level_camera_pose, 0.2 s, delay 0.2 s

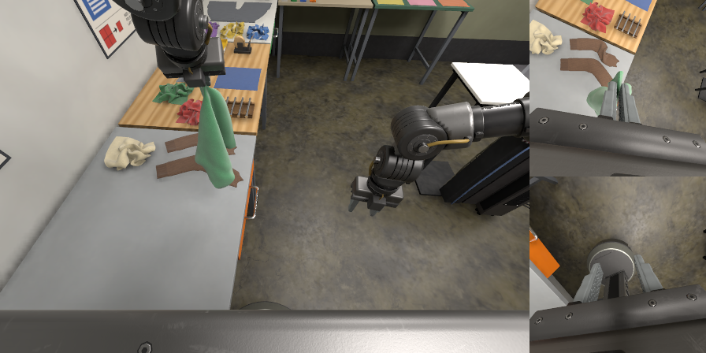R 281 579 297, 0 100 -1, 97 0 -23, 50. L -137 279 464, -7 79 61, 99 0 12, 6. Base. Head 0 54. Camera 1617, 0 81 58, 100 0 0
R570645324500600499597500477050 L466570366493579561599500512006 B500500500 E500500

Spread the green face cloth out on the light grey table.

L466570366493579561599500511007 B502500470
